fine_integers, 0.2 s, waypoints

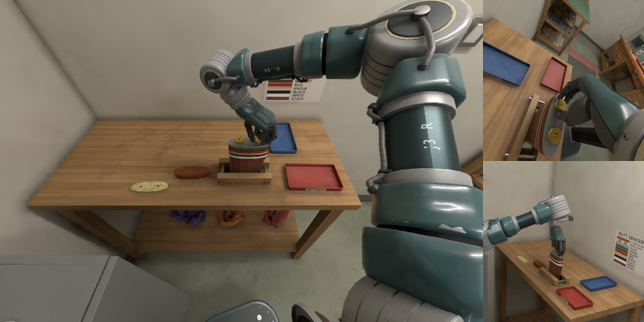R 521 -197 998, 2 1 -100, -47 -88 -2, 17, tips 14 31 124, 24 63 125, 6 63 124, -10 43 56, -22 42 51. Base. Head -18 48. Camera 137 -17 1368, 63 -21 -75, -30 -95 1
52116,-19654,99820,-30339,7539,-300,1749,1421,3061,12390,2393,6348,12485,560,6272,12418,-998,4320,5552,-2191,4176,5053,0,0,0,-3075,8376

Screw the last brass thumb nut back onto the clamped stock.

52113,-19764,99754,-27524,14763,-77,283,1791,4368,11994,2253,5828,12395,636,5827,12243,-1010,4348,5533,-2154,4176,5053,-4,-4,-3,-3058,8370
